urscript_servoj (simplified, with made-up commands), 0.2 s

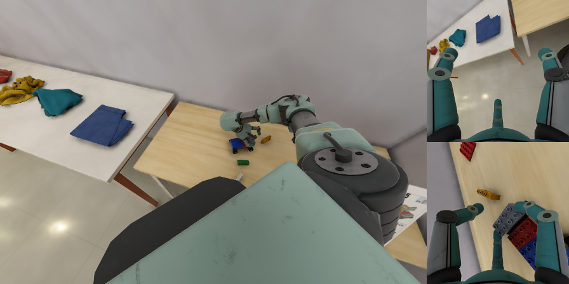R joints 55 49 -93 82 90 -121 16, 394 -502 80, -24 -65 -72, 25 67 -70, 64, tips 0 -37 146, 36 20 147, -36 20 147. L joints -30 68 74 122 -109 106 -142, 347 465 495, 66 -35 -66, -56 -82 -12, 142, tips 0 82 147, 71 -41 147, -71 -41 147. Torso joints 471. Base. Head -32 55. Camera 86 -37 756, 49 -31 -82, -53 -85 0
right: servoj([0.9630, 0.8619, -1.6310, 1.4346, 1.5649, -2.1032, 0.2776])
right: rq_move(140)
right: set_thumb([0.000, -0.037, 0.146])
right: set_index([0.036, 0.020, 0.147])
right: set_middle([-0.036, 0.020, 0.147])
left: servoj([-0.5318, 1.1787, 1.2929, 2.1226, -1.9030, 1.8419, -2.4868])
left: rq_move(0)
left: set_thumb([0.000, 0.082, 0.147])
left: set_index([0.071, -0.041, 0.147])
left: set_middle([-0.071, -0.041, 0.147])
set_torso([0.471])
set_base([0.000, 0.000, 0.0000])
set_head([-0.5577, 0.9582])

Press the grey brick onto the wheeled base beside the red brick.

right: servoj([0.9599, 0.8610, -1.6304, 1.4343, 1.5579, -2.0965, 0.2761])
right: rq_move(167)
right: set_thumb([0.000, -0.037, 0.147])
right: set_index([-0.009, 0.015, 0.129])
right: set_middle([0.009, 0.015, 0.129])
set_base([0.000, 0.000, 0.0001])
